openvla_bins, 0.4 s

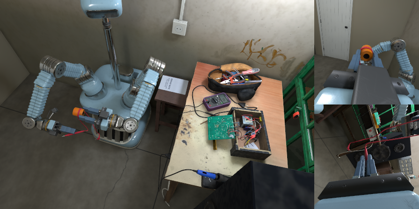R -461 149 1117, 96 26 7, 16 -35 -92, 8. L -338 42 936, -96 -26 -7, 17 -80 57, 37. Camera 1729, 4 -58 -82

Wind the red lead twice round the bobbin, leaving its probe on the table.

142 86 139 161 137 131 0 119 165 124 128 128 128 74
